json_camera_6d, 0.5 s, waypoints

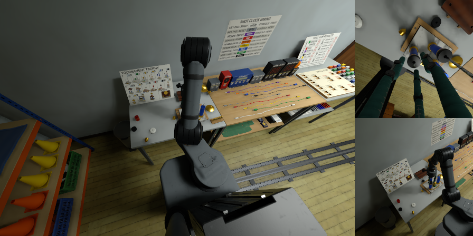R 71 -74 869, 0 55 84, 1 -84 55, 53. Base. Head -17 56. Camera 1614, 0 -56 -83
{"arm": {"position": [0.071, -0.074, 0.869], "rotation": [-1.000, -0.006, 0.004, 0.007, -0.835, 0.550], "gripper": 0.053}, "base": [0.000, 0.000, 0.000], "head": [-0.296, 0.981]}

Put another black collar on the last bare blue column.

{"arm": {"position": [0.002, -0.068, 0.852], "rotation": [-1.000, -0.006, 0.003, 0.007, -0.835, 0.550], "gripper": 0.062}, "base": [0.000, 0.000, 0.000], "head": [-0.297, 0.981]}
